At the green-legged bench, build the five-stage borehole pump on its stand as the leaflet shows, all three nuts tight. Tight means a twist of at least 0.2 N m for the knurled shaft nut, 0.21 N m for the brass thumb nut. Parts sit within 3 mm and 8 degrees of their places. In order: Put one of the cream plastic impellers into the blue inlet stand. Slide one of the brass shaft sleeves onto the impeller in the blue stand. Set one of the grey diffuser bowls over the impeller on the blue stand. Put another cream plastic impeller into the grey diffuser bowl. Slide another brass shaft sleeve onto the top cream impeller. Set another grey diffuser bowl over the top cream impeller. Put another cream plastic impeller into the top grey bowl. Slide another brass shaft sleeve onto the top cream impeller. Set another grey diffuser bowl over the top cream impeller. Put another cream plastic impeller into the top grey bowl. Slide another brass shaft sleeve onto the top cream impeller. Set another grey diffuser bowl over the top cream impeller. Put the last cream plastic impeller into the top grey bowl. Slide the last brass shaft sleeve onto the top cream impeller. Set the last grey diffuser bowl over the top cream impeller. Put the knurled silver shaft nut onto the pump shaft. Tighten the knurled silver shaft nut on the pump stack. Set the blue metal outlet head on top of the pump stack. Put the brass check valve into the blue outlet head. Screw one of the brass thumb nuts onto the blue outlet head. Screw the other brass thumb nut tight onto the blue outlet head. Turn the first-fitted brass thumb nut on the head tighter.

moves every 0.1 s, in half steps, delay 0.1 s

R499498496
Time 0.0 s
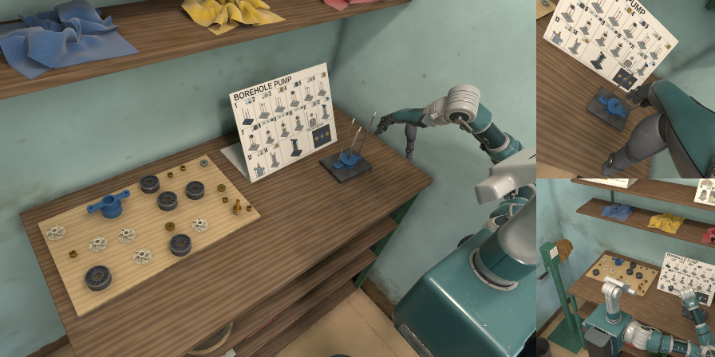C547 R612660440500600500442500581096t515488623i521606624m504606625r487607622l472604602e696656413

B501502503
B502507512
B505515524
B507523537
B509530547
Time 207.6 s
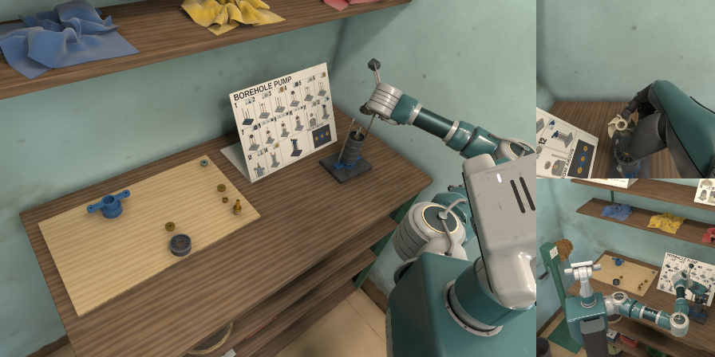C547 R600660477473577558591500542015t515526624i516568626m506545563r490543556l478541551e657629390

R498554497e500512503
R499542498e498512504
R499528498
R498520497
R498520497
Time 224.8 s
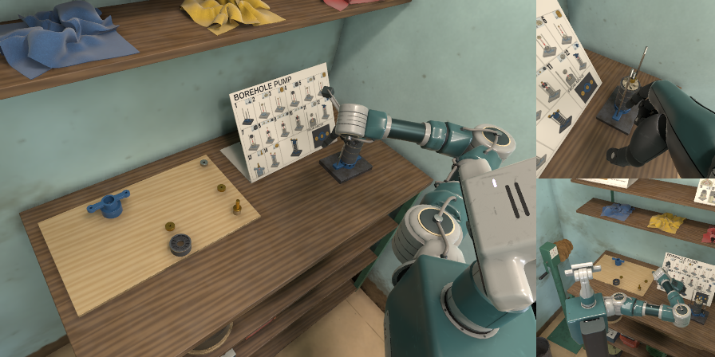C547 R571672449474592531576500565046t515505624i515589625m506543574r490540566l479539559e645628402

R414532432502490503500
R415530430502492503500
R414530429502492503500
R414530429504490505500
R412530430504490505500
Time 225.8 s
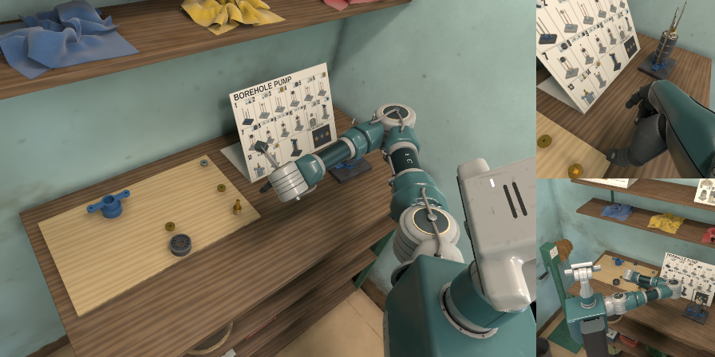C547 R527687415464588531565500576046t515505624i515589625m506543574r490540566l479539559e595634422

R415526430504490505500e386508486
R418530428501492504500e389512476
R417528429502492506500e392504470
R418530428504490505500e390490461
R417528429504490505500e386474449
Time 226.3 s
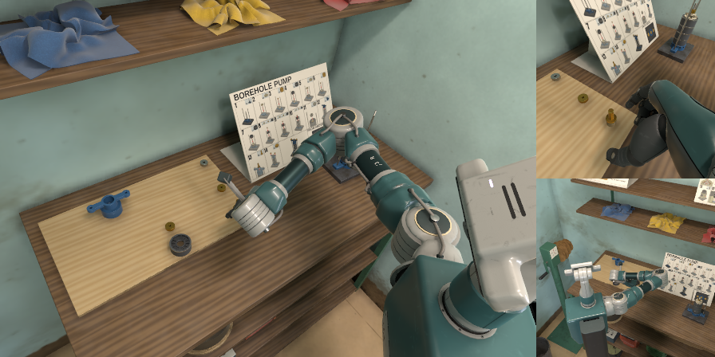C547 R504695398458585531560500580046t515505624i515589625m506543574r490540566l479539559e564637417

R417528429502492503500e392468442
R419526433501492504500
R423526435502492506500e414486436
R436524442501492504500e431492442
R451516456502494503500
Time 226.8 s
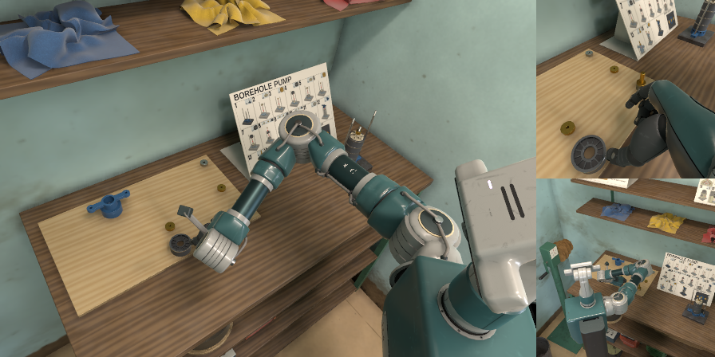C547 R483703381453583530553500585046t515505624i515589625m506543574r490540566l479539559e537633402

R473510473501496502500
R489502488
hold
hold
hold
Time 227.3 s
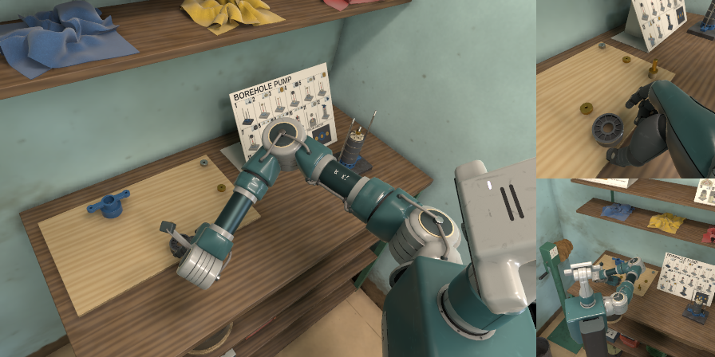C547 R475705375450582529551500586046t515505624i515589625m506543574r490540566l479539559e530633395

hold
hold
R505498496
hold
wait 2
R494510505
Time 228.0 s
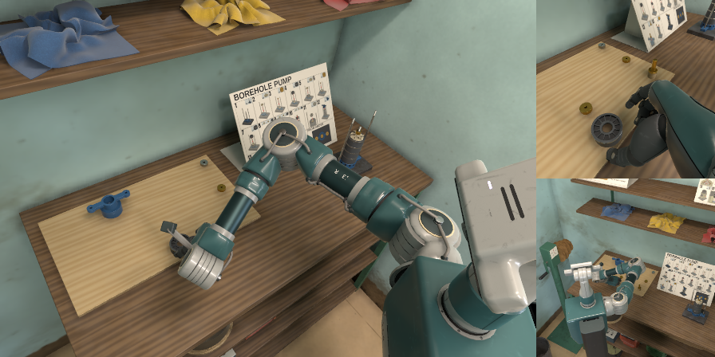C547 R475705375450582529551500586046t515505624i515589625m506543574r490540566l479539559e530633396

R485522511
R482532513
R481534511
R487534507
R495526504500500500500
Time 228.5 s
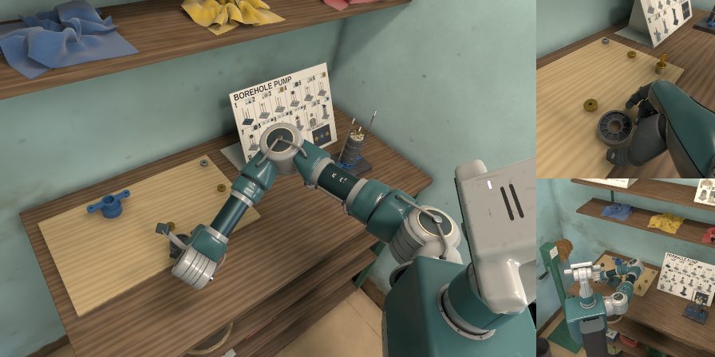C547 R471712378450582529551500586046t515505624i515589625m506543574r490540566l479539559e529636394

R500516500
hold
hold
Rt500502500i500497500
Rt500505500i500494500
hold
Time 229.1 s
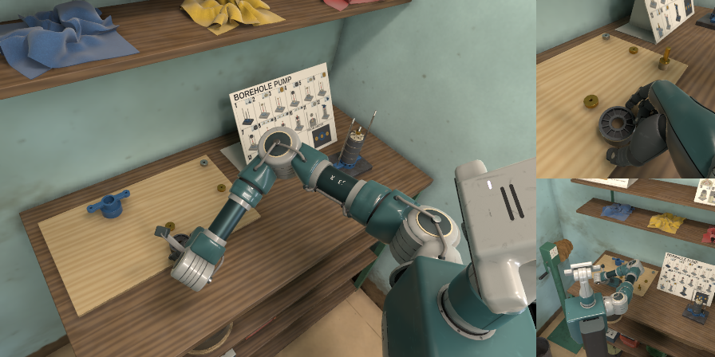C547 R471715378451582529551500586045t515505624i515587625m506543574r490540566l479539559e528638394

Rt500504500i500494500
Rt500504500i500495500
Rt500504500i500495500
Rt500504500i500495500
Rt500501500i500498500
Rt501505500i501494500m500500499r500500499l500500499
Rt500509499i501490499m500500497r500500497l500500497
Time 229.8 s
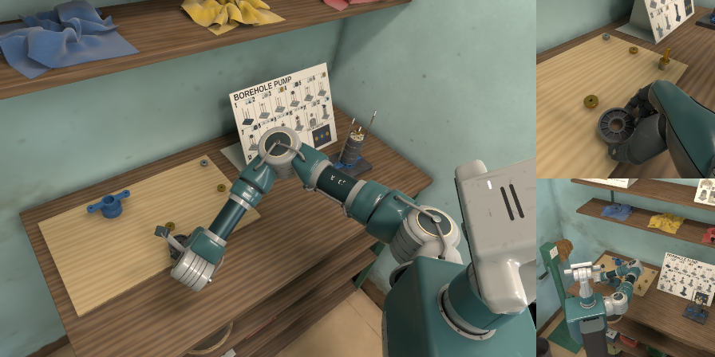C547 R471715378451582529551500586035t515511624i515579625m506543574r490540566l479539559e528638394

Rt500511499i501489499l501500497
Rt500513499i501488499m500500497r500500497
Rt501513499i501487498m500500497r500500497l501501498
Rm500500497l501500498
Rm500500497r500500497l500500498
R503494498m500500497l500500498
R504478499m500500497r500501497l500500498
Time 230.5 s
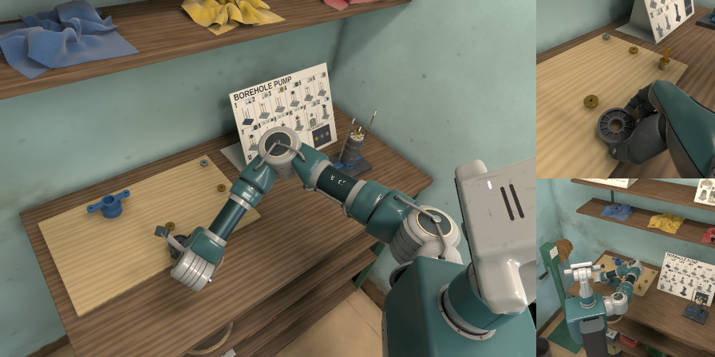C547 R471715378451582529551500586033t515512624i515577625m506543568r490540560l479539555e528638394

R511462505
R534452523500504500500m500500497r500501498l500501498
R559454541500506500500
R575456557500508500500
R582458562500508500500m500501499r499501499l500501499
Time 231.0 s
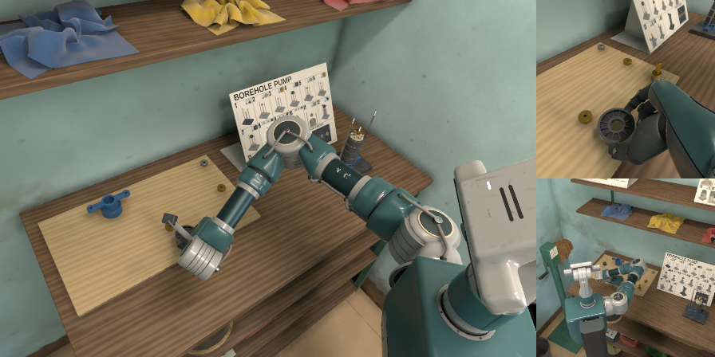C547 R477706383451582530553500585033t515512624i515577625m506544564r490541557l479540552e534633400

R583458561500508500500
R582458559502508499500
R582458559502510499500r500501499l500501500
R582458559502510499500
R583458561500508500500
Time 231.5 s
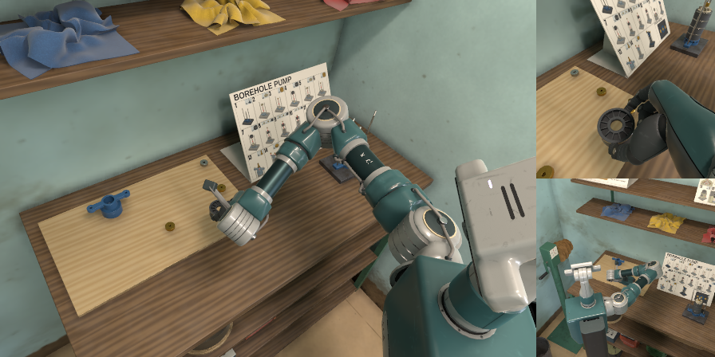C547 R498696399454582533558501581034t515512624i515577625m506544563r490542556l478542551e557628415

R583458561501508502500
R583458561503510500500
R583458561502510499500
R582458559502508499500
R583458561500508500500
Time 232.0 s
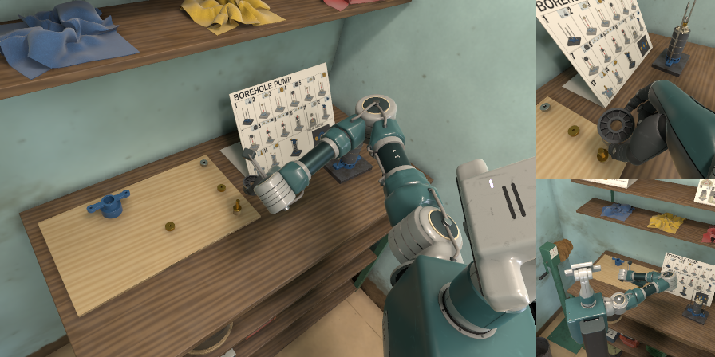C547 R519686415456582536564500577034t515512624i515577625m506544563r490543556l478542551e588629422

R585458560500510500500
R585458560502510499500
R582460559503508500500
R582460559503508500500e607512460
R583458561500510500500e603488458
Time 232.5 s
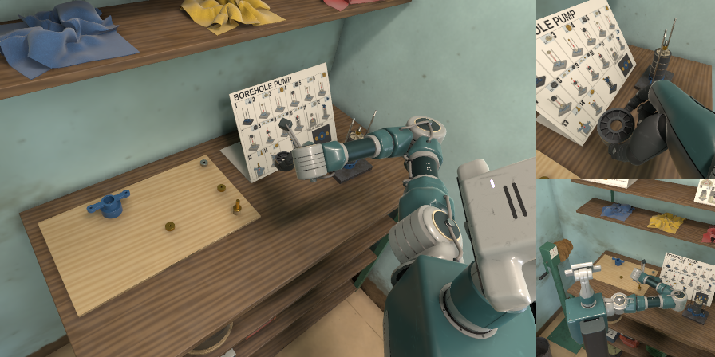C547 R541675430459582539569501572034t515512624i515577625m506544563r490543556l478542551e620639417

R583458561500510500500e593470455
R582458559503510500500e586462452
R581456557503508500500
R581456557502508499500
R581458560500508500500
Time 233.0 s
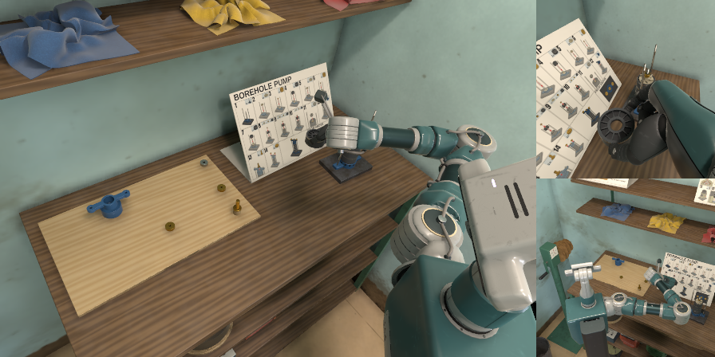C547 R562665446462582543575500566034t515512624i515577625m506544563r490543556l478542551e642633405

R581460560500508500500
R582462559500508500500e546462452
R583470561502508499500e538462457
R582480559503508500500e530482463
R579494559501508502500e525506470
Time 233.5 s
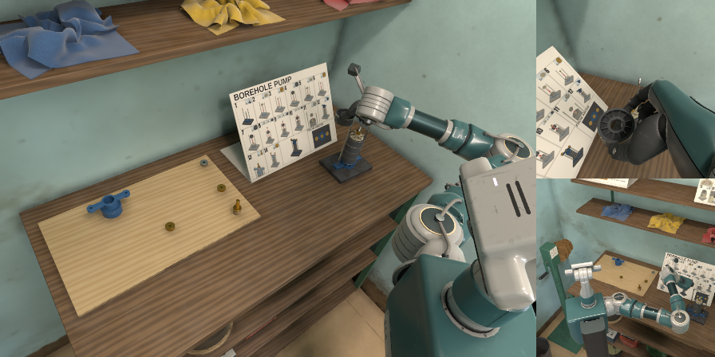C547 R581656461465582544579501562034t515512624i515577625m506544563r490543556l478542551e655628393

R574500555500506500500e521504475
R559506544502504499500e514504482
R540506528502504499500e509508491
R518506512e500506497
hold
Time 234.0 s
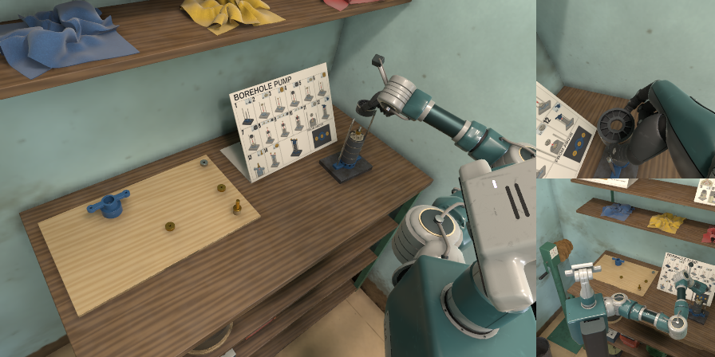C547 R601656475467582546582500557034t515512624i515577625m506544563r490543556l478542551e660629387

hold
R497496500
R499504498
R497518500503498500500
R498536501
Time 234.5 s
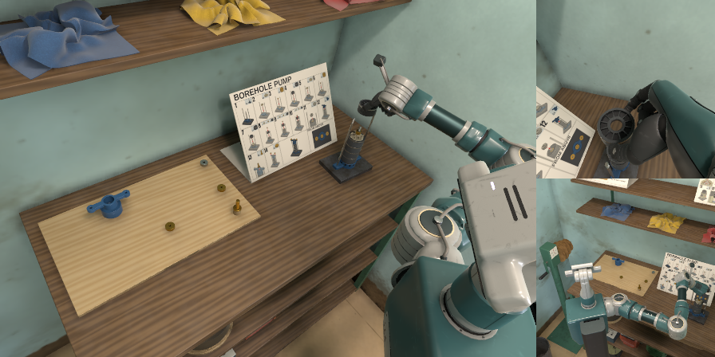C547 R602656476468582547582500557034t515512624i515577625m506544563r490543556l478542551e660629386

R498556501503498500500
R497566500
R496560498
R498546497
R498538497
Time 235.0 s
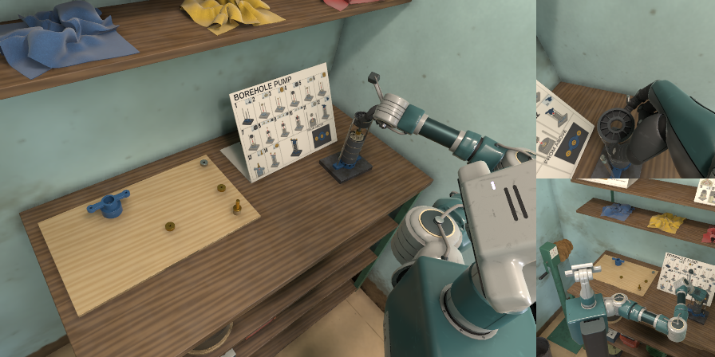C547 R602670476466581548582500558034t515512624i515577625m506544563r490543556l478542551e661631385

R498536497
R496536498
R496534498
R499528498e497530502
R499520498t500510499i501491499
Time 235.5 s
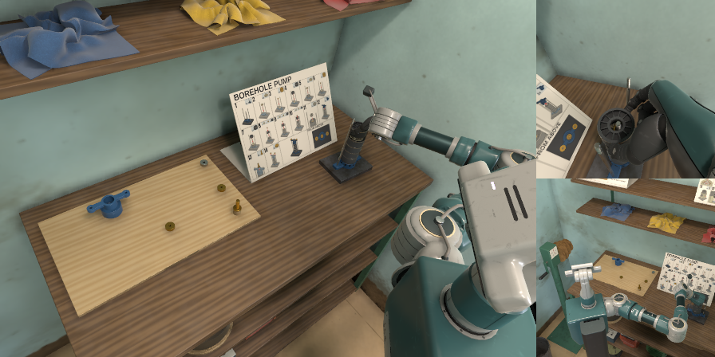C547 R601680476466581548582500558034t515512624i515577625m506544563r490543556l478542551e661632386

R499514498t499503500i500497500
R497510500t499499500i500501500
Rt500498500i500503500
Rt500497500i500503500
Rt500497500i500503500
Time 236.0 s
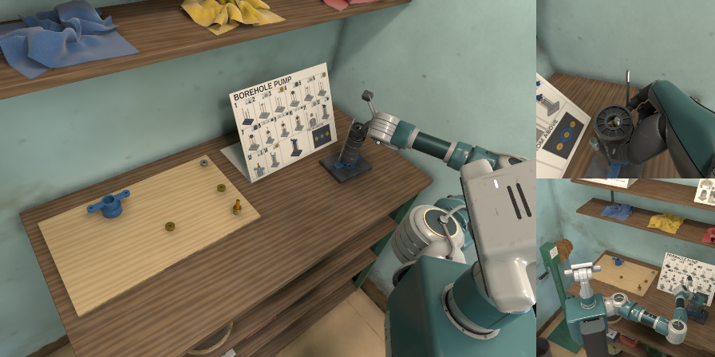C547 R602682476466581547581500558035t515511624i515578625m506544563r490543556l478542551e661636386

Rt500496500i500504500
Ri500503500
Rt500499500i500503500m500499503r500499502l500499501
Rt500501500m500500506r500497503l501498505
Rt500502500m500498507r500498506l500499503
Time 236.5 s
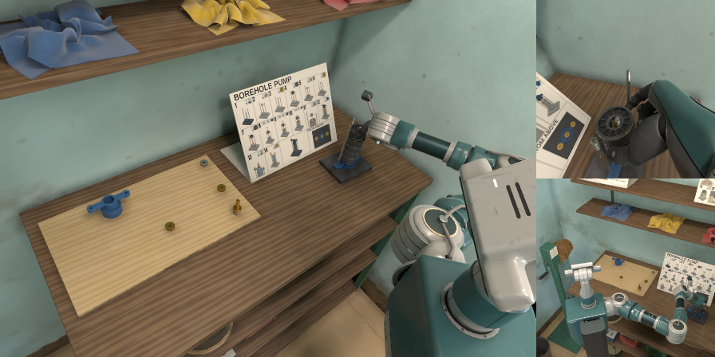C547 R601682476466581548582500558041t515507624i515583625m506544564r490542556l478542551e661636386

Rm500500506r500499504l501498505
Rm500500505r500500503l501499504
Rm500501504r500500502
Rr500500502
Rr500500502l500500502
